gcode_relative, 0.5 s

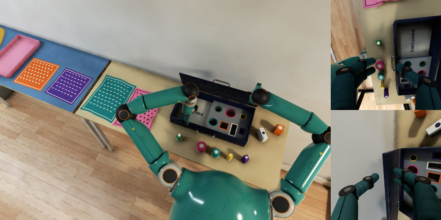R 599 -87 289, 61 -7 -79, -78 8 -62, 30, tips 0 -24 145, 12 23 146, -12 23 146. L 399 219 259, 1 0 -100, 97 -25 1, 46, tips 0 32 146, 12 -31 146, -12 -31 146. Base. Camera -173 132 1329, 47 17 -87, 27 -96 -4

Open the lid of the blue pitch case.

T1 G91 G1 X67.3 Y-7.4 Z7.1 A0.2 B2.2 C0.0 S28.0
T2 G91 G1 X-26.7 Y34.3 Z-53.3 A0.4 B0.3 C-3.1 S45.8
